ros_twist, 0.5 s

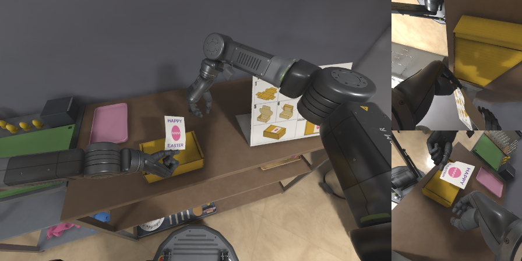R 512 -24 983, -1 -27 -96, -30 92 -26, 11, tips 15 34 124, 21 60 125, 4 60 125, -12 61 122, -27 63 109. L 364 72 944, 78 -60 -20, 46 32 82, 0, tips 8 -51 121, 19 -40 121, 6 -45 66, -10 -42 57, -22 -42 52. Base. Head 0 49. Camera 84 2 1395, 63 0 -77, 1 -100 0

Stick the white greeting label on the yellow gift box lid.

right_twist: {linear: {x: 0.000, y: 0.000, z: 0.000}, angular: {x: 0.00, y: 0.00, z: 0.00}}
right_gripper: {position: 0.012}
right_thumb: {thumb_x: 0.000, thumb_y: 0.000, thumb_z: 0.000}
right_index: {index_x: 0.000, index_y: 0.000, index_z: 0.000}
right_middle: {middle_x: 0.000, middle_y: 0.000, middle_z: 0.000}
right_ring: {ring_x: 0.000, ring_y: 0.000, ring_z: 0.000}
right_little: {little_x: 0.000, little_y: 0.000, little_z: 0.000}
left_twist: {linear: {x: -0.011, y: -0.009, z: 0.001}, angular: {x: -0.49, y: 0.53, z: 0.12}}
left_gripper: {position: 0.000}
left_thumb: {thumb_x: 0.000, thumb_y: 0.000, thumb_z: 0.000}
left_index: {index_x: 0.000, index_y: 0.000, index_z: 0.000}
left_middle: {middle_x: 0.000, middle_y: 0.000, middle_z: 0.000}
left_ring: {ring_x: 0.000, ring_y: 0.000, ring_z: 0.000}
left_little: {little_x: 0.000, little_y: 0.000, little_z: 0.000}
cmd_vel: {linear: {x: 0.000, y: 0.000}, angular: {z: 0.000}}
head: {pan: 0.00, tilt: 0.00}
